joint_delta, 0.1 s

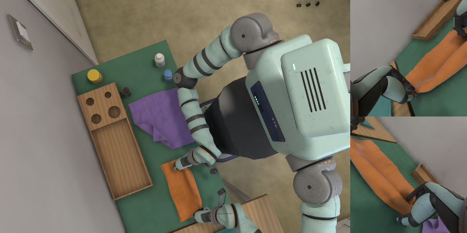R joints 48 9 -70 100 45 -119 123, 387 73 13, 2 0 -100, 100 1 2, 25, tips 12 14 104, 13 65 105, 6 37 62. L joints 50 80 -79 133 39 -70 109, 388 269 44, 0 0 -100, -100 -1 0, 0, tips 12 -29 104, 14 -41 105, 6 -38 53. Torso joints 280. Base. Camera 386 -3 1165, -4 -10 -99, -93 36 0

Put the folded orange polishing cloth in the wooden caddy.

R502501500498499505498497t500503500i500498500m500500500 Lt502488496i502511495m500500500 B500500500
